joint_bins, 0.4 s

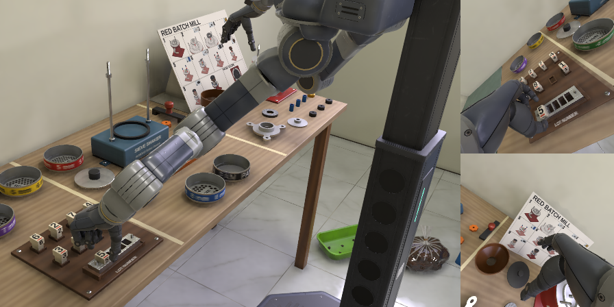R joints 13 42 -5 99 8 -104 -3, 553 -248 251, 0 0 -100, 100 0 0, 96, tips 15 -12 123, 21 106 124, 4 106 125, -13 107 122, -28 104 102. L joints 33 44 74 81 -5 -100 -97, 285 584 55, 0 0 -100, -100 -7 0, 29, tips 15 -17 124, 15 -77 125, 7 -44 68, -10 -40 58, -22 -41 54. Torso joints 629. Base. Camera -370 1111 742, 49 -73 -48, -81 -59 7

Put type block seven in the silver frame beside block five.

128 128 128 128 128 128 128 255 128 128 128 128 128 128 128 128 128 128 128 128 128 128 128 95 137 128 137 120 136 154 92 128 128 128 128 128 128 128 128 131 128 128 130 128 129 130 128 128 128 128
